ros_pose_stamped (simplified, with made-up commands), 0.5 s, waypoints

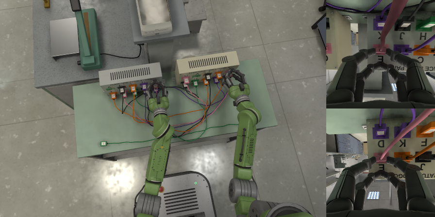R 664 -312 971, 94 -3 -33, 3 100 0, 17, tips 19 -15 146, 18 18 145, -18 6 145, -18 -4 146. L 666 60 971, 94 -1 -34, 2 100 0, 17, tips 19 16 146, 18 -17 146, -18 -5 145, -18 5 145. Base. Camera 280 91 2014, 25 -4 -97, -17 -99 0
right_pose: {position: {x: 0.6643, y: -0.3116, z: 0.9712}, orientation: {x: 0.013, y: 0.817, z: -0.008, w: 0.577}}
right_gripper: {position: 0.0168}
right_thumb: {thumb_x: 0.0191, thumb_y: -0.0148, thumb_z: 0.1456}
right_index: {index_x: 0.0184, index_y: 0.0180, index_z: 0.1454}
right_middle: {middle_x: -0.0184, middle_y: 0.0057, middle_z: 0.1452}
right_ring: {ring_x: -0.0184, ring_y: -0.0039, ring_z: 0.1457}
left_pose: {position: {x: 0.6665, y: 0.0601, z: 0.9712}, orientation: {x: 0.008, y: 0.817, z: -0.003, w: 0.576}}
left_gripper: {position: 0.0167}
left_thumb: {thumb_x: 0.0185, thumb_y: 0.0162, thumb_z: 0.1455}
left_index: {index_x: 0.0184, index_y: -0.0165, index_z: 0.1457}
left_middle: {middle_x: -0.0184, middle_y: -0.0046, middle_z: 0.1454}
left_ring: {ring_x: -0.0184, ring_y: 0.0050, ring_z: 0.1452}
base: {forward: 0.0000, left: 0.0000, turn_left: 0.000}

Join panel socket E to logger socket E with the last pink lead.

right_pose: {position: {x: 0.6644, y: -0.3114, z: 0.9720}, orientation: {x: 0.013, y: 0.815, z: -0.008, w: 0.579}}
right_gripper: {position: 0.0190}
right_thumb: {thumb_x: 0.0191, thumb_y: -0.0164, thumb_z: 0.1459}
right_index: {index_x: 0.0184, index_y: 0.0194, index_z: 0.1456}
right_middle: {middle_x: -0.0184, middle_y: 0.0071, middle_z: 0.1455}
right_ring: {ring_x: -0.0184, ring_y: -0.0054, ring_z: 0.1460}
left_pose: {position: {x: 0.6671, y: 0.0595, z: 0.9726}, orientation: {x: 0.007, y: 0.816, z: -0.004, w: 0.579}}
left_gripper: {position: 0.0189}
left_thumb: {thumb_x: 0.0186, thumb_y: 0.0179, thumb_z: 0.1457}
left_index: {index_x: 0.0184, index_y: -0.0178, index_z: 0.1460}
left_middle: {middle_x: -0.0184, middle_y: -0.0061, middle_z: 0.1457}
left_ring: {ring_x: -0.0184, ring_y: 0.0065, ring_z: 0.1455}
